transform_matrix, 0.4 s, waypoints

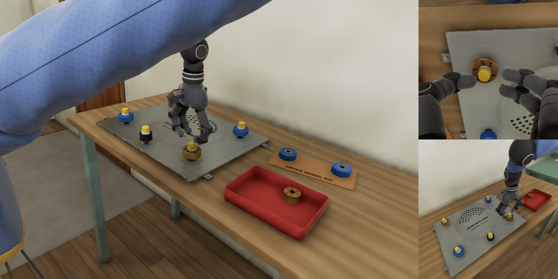R 634 -143 73, 1 1 -100, -1 100 1, 38, tips 0 -31 159, 15 30 160, -15 29 160. Base. Camera 140 -768 466, 60 66 -45, 76 -65 6
matrix: -1.000 -0.007 0.005 0.634 -0.006 1.000 0.015 -0.143 -0.005 0.015 -1.000 0.073; gripper: 0.038; thumb: 0.000 -0.031 0.159; index: 0.015 0.030 0.160; middle: -0.015 0.029 0.160
base: 0.000 0.000 0.000

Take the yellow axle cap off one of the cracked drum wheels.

matrix: -1.000 -0.007 0.013 0.638 -0.007 1.000 -0.001 -0.154 -0.013 -0.001 -1.000 0.050; middle: -0.015 0.030 0.160
